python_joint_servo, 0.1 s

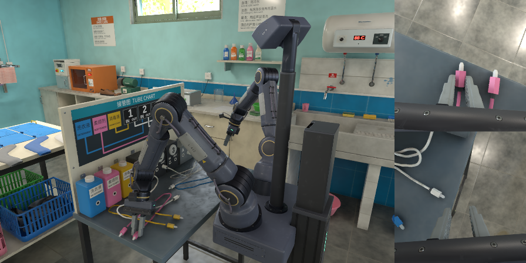R joints 2 16 -40 105 20 41 -78, 418 -427 117, 32 13 -94, 39 -92 1, 30. L joints 4 33 -12 114 -55 46 139, 377 369 15, -13 37 -92, 95 31 0, 16. Torso joints 515. Base. Camera -293 976 691, 52 -80 -31, -84 -54 -1
right.servo_j([0.040, 0.281, -0.697, 1.840, 0.354, 0.720, -1.366])
right.gripper.move(0.030)
left.servo_j([0.062, 0.577, -0.215, 1.994, -0.955, 0.796, 2.434])
left.gripper.move(0.016)
torso.move(0.515)
base.move(0.000, 0.000, 0.000)

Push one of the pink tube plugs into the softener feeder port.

left.servo_j([0.063, 0.574, -0.215, 1.994, -0.953, 0.795, 2.430])
left.gripper.move(0.000)
